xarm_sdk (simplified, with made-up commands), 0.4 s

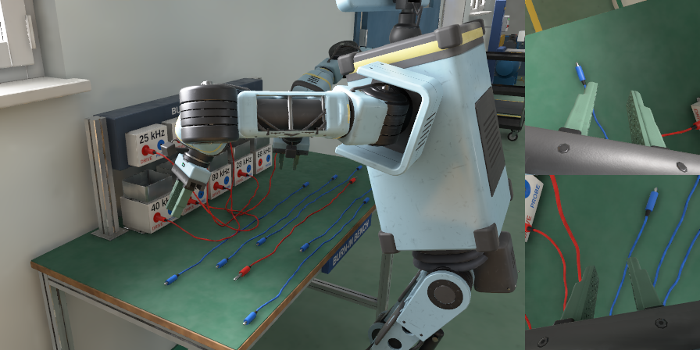R 452 -156 114, 29 -34 -89, -85 -52 -8, 34. L 472 370 160, 26 40 -88, 85 -52 1, 34. Base. Camera -240 1129 624, 49 -80 -35, -85 -52 0
right.set_servo_cartesian([452.0, -155.9, 114.2, -175.1, -26.3, -61.0])
right.set_gripper_position(260)
left.set_servo_cartesian([472.1, 369.9, 159.9, 179.2, -28.4, 59.0])
left.set_gripper_position(265)
base.move(0.0, 0.0, 0.0)

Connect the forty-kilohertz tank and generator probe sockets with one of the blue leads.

right.set_servo_cartesian([447.5, -224.8, 94.4, -178.4, -28.4, -76.9])
left.set_servo_cartesian([454.4, 399.1, 111.9, 179.6, -29.3, 76.2])
